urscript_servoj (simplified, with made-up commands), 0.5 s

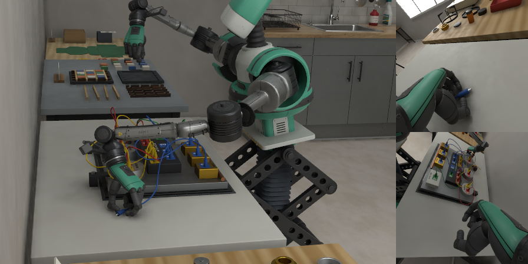R joints 115 85 -77 101 119 -100 -42, 401 -373 263, -13 -15 -98, 36 92 -19, 11, tips 17 28 106, 17 66 108, 7 43 74, -10 40 66, -22 39 59. L joints 81 42 -78 59 51 -109 152, 576 441 -5, 16 14 -98, 70 -71 1, 10, tips 17 -29 106, 18 -65 107, 6 -43 74, -10 -40 66, -22 -39 60. Torso joints 195. Base. Camera 763 1915 680, -24 -93 -29, -97 24 4
right: servoj([2.0000, 1.4797, -1.3507, 1.7687, 2.0835, -1.7444, -0.7304])
right: rq_move(225)
right: set_thumb([0.017, 0.028, 0.106])
right: set_index([0.017, 0.066, 0.108])
right: set_middle([0.007, 0.043, 0.074])
right: set_ring([-0.010, 0.040, 0.066])
right: set_little([-0.022, 0.039, 0.059])
left: servoj([1.4205, 0.7305, -1.3562, 1.0333, 0.8867, -1.8987, 2.6611])
left: rq_move(227)
left: set_thumb([0.017, -0.029, 0.106])
left: set_index([0.018, -0.065, 0.107])
left: set_middle([0.006, -0.043, 0.074])
left: set_ring([-0.010, -0.040, 0.066])
left: set_little([-0.022, -0.039, 0.060])
set_torso([0.195])
set_base([0.000, 0.000, 0.0000])

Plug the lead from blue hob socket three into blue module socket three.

right: servoj([2.0000, 1.4786, -1.3508, 1.7680, 2.0833, -1.7444, -0.7300])
right: set_index([0.017, 0.067, 0.108])
right: set_middle([0.007, 0.044, 0.074])
right: set_little([-0.021, 0.039, 0.059])
left: servoj([1.4192, 0.7285, -1.3564, 1.0297, 0.8867, -1.8958, 2.6604])
left: rq_move(251)
left: set_thumb([0.017, -0.034, 0.106])
left: set_index([0.018, -0.057, 0.108])
left: set_little([-0.021, -0.039, 0.060])
set_base([0.000, 0.000, -0.0002])
